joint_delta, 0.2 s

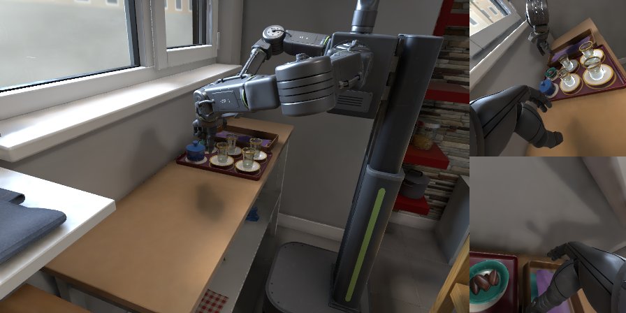R joints 98 12 -128 97 57 -77 135, 546 -76 111, 8 -1 -100, 80 -60 7, 81, tips 12 -10 103, 20 89 104, 5 90 105, -8 34 56, -18 33 50. L joints 93 82 -111 117 100 -40 -29, 432 282 160, 0 -1 -100, -57 82 -1, 44, tips 12 -11 105, 20 -68 105, 6 -67 105, -9 -34 55, -18 -33 50. Torso joints 746. Base. Camera 92 1026 514, 29 -86 -43, -94 -34 5

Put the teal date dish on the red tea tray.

R571591451608489535494500t501499500i500500500m500500500r500500499l500500500 L501500500501499499501501t500499500i500501500m500501500r500500499l500500500 B500500500
